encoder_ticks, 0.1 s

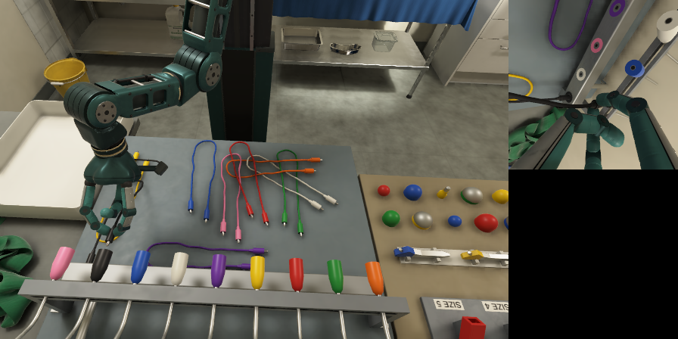R joints 32 17 95 4 -106 -30, 532 -206 996, 73 -1 -68, 68 -1 73, 21, tips 0 30 107, 12 7 150, -11 6 150. Torso joints 824. Base. Camera 780 68 1526, -61 0 -79, -3 100 3
2409,2241,3123,2090,847,1706,21,0,30,107,12,7,150,-11,6,150,824,0,0,2048

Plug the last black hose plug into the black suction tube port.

2410,2240,3124,2091,848,1704,6,0,30,107,-8,-5,135,10,-6,134,824,0,0,2048
